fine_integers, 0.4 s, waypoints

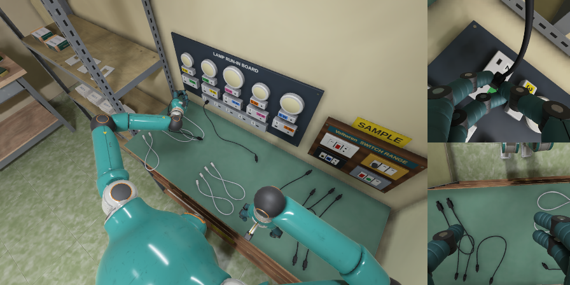R 284 -178 283, 0 0 -100, 0 100 0, 80, tips 0 -49 146, 12 47 146, -12 47 146. L 641 502 218, 81 57 -14, -22 52 83, 0, tips 0 8 144, 12 -14 147, -12 3 143. Base. Camera 96 -203 1024, 40 38 -83, 61 -79 -7
28413,-17830,28257,-15,31378,-2,7969,0,-4930,14583,1152,4749,14643,-1152,4749,14643,64103,50175,21766,3475,18263,11593,0,0,806,14355,1152,-1355,14696,-1152,280,14314,0,0,0

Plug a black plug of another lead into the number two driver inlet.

28406,-17833,28248,-9,31431,94,8000,0,-4943,14578,1151,4820,14642,-1152,4820,14642,64579,50540,20966,3571,17992,12355,0,0,-902,13405,1151,552,13887,-1151,1164,13822,-7,-4,0
